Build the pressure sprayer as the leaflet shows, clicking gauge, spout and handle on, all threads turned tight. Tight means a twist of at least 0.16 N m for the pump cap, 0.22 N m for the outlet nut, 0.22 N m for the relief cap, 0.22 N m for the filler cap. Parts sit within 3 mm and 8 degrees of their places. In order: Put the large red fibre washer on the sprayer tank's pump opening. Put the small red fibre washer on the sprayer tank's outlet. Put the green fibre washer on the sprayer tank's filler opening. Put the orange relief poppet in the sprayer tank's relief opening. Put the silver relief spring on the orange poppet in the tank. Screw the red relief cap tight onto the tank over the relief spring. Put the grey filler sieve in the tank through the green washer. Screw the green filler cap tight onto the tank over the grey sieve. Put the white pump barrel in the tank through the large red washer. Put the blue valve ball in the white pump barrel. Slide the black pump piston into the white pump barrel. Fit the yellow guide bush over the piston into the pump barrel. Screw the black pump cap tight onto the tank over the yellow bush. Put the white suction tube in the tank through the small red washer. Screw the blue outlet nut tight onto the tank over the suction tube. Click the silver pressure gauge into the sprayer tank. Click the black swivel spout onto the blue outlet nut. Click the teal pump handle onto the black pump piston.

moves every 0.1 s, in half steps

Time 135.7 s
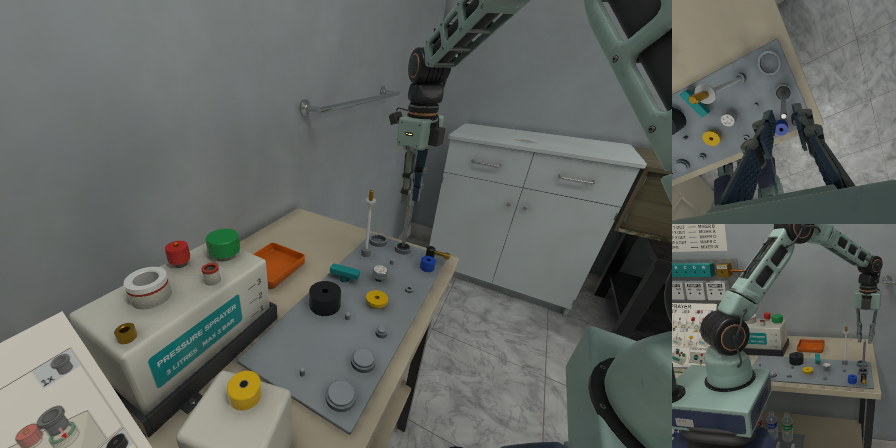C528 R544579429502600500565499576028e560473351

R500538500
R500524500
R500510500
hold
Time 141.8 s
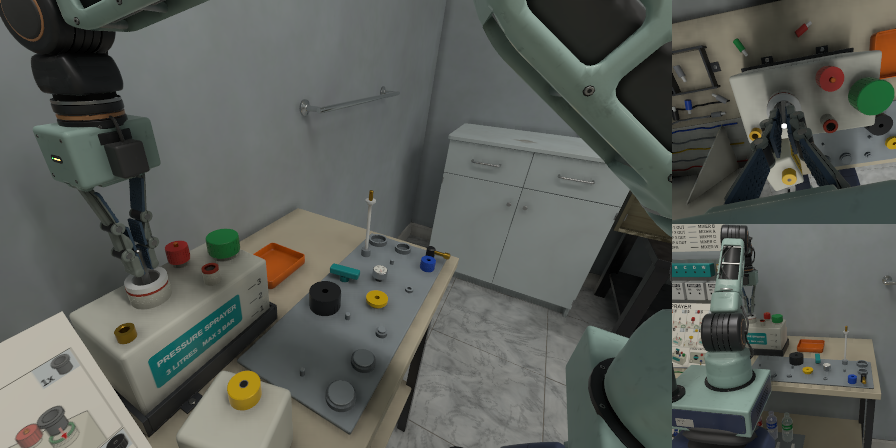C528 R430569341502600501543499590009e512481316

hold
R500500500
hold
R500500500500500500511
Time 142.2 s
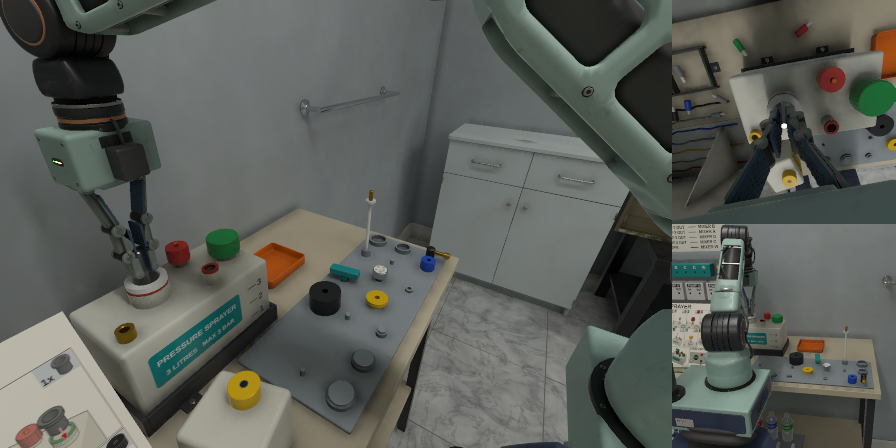C528 R430569341502600501543499590009e512481316

hold
hold
hold
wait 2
R500484500
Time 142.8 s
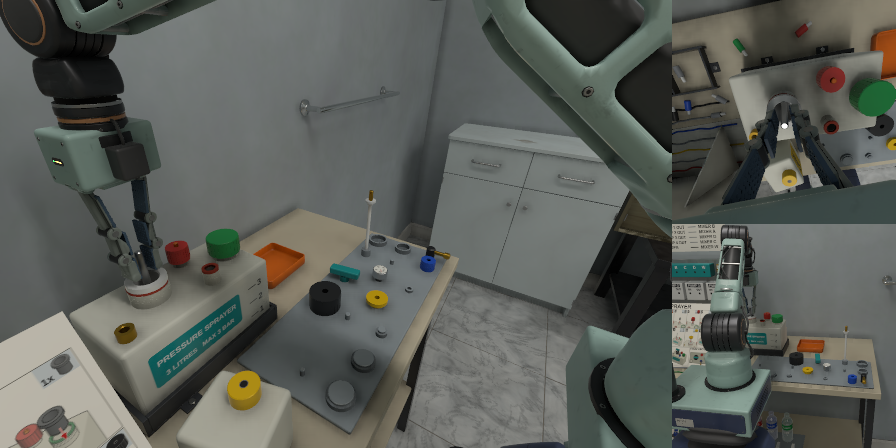C528 R430569341502600501543499590020e512481316

R500468500
R501452498
R508450501
R541472515
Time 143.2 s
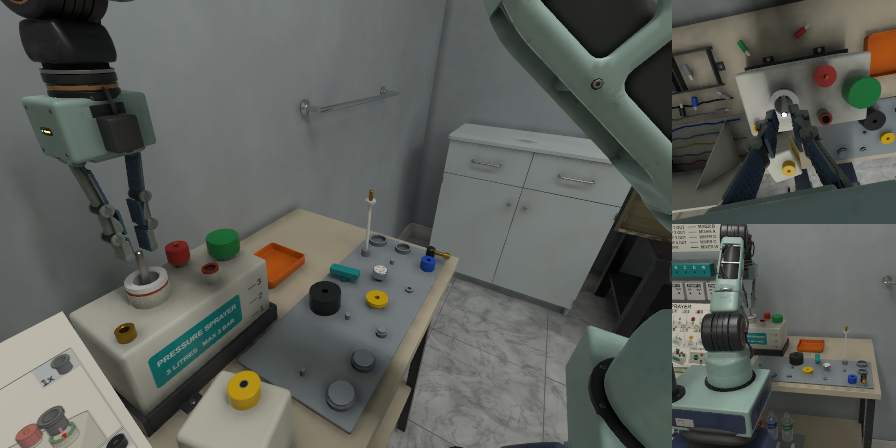C528 R431560341502600501543499590020e514479315

R578500533500498500540
R598522542500496500540
R604538542500498500540
R604548542498498499500
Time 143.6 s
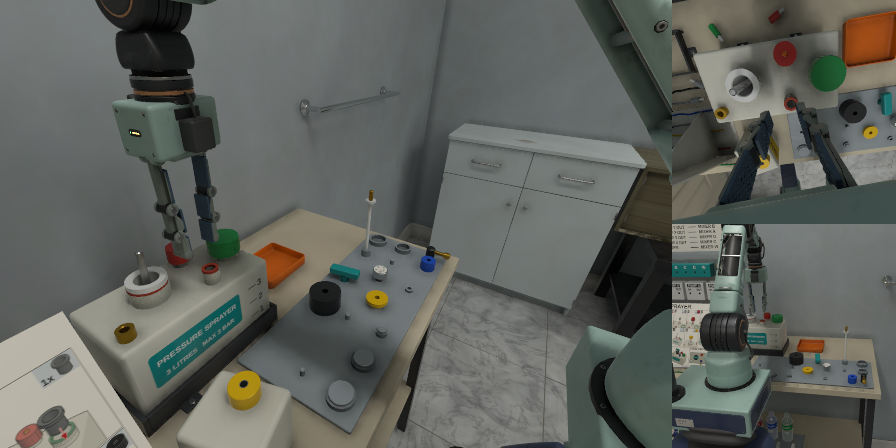C528 R451564349501600501542499591044e528467317

R604548542499496497500
R602548541
R602550541500498500500
R602550543500498500500
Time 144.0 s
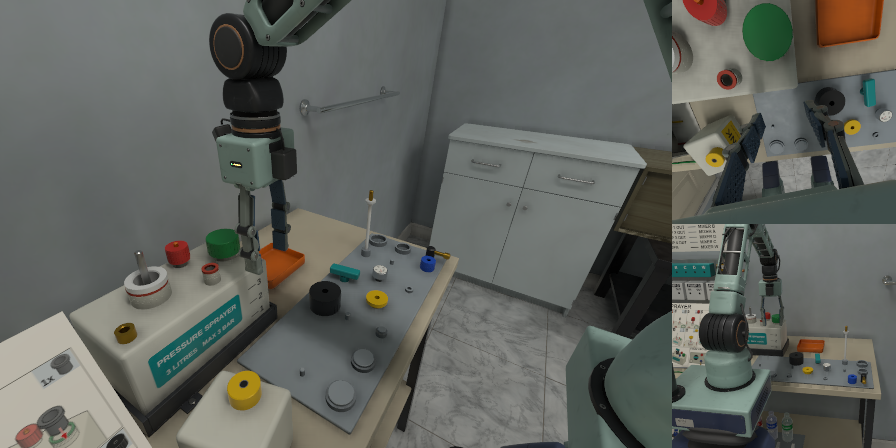C528 R474575358501600500540499592061e539461319

R604550544501498498500
R602552541501496498500
R602552541
R600554541500498500500
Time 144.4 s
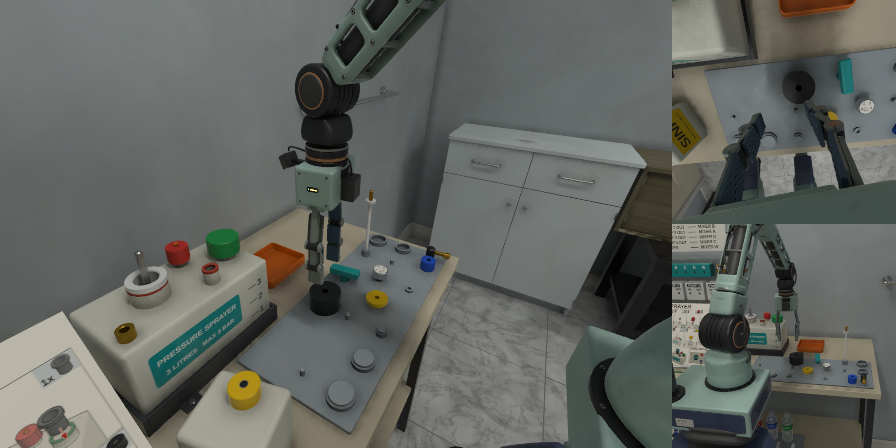C528 R494585366501600500538499593061e547459322

R598556542500498500500
R595560539501498498500
R582560533501498498500
R554550521
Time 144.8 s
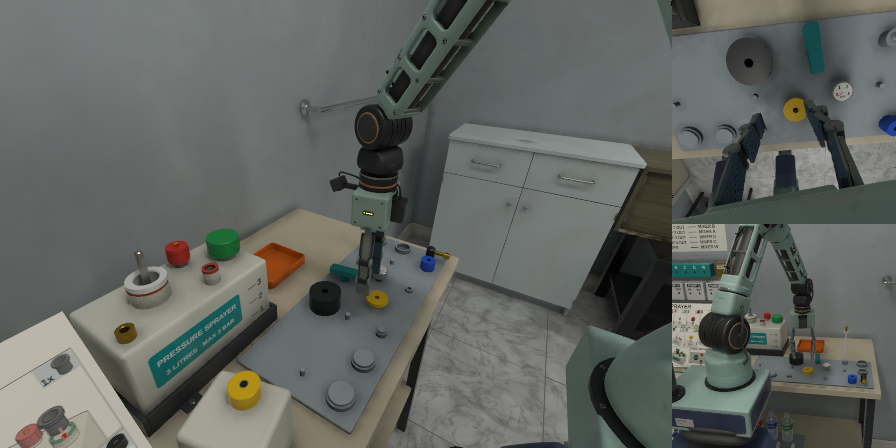C528 R517600376501600500536500593061e551462331

R528536511
R511520504
hold
hold
